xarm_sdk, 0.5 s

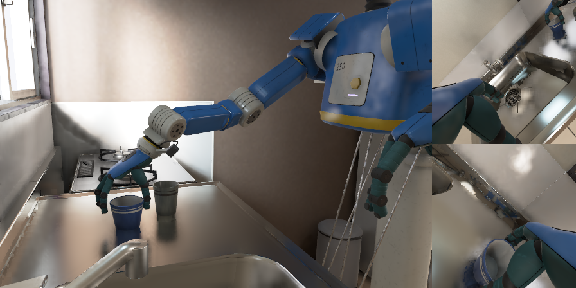R 719 6 50, 0 0 -100, 100 0 0, 82, tips 15 -2 124, 21 95 125, 4 97 125. L 362 476 198, 0 0 -100, -100 0 0, 96, tips 15 12 123, 21 -106 124, 4 -106 125. Base. Camera 710 803 339, -26 -95 -18, -97 26 1
right.set_servo_cartesian([718.6, 5.5, 49.8, -179.9, 0.1, 90.0])
right.set_gripper_position(729)
right.move_thumb(15.3, -1.5, 124.2)
right.move_index(21.0, 94.8, 125.4)
right.move_middle(4.2, 96.8, 125.2)
left.set_servo_cartesian([362.2, 475.6, 198.5, 179.9, -0.1, -90.0])
left.set_gripper_position(850)
left.move_thumb(15.2, 11.9, 123.1)
left.move_index(21.2, -105.6, 124.3)
left.move_middle(4.1, -106.1, 125.3)
base.move(0.0, 0.0, 0.0)

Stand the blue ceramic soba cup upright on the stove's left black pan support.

right.set_servo_cartesian([718.7, 5.5, 49.9, -179.9, 0.1, 90.0])
right.set_gripper_position(613)
right.move_thumb(15.3, 2.7, 124.2)
right.move_index(21.0, 85.2, 125.4)
right.move_middle(4.2, 87.2, 125.2)
left.set_servo_cartesian([362.3, 475.5, 198.5, 179.9, -0.1, -90.0])
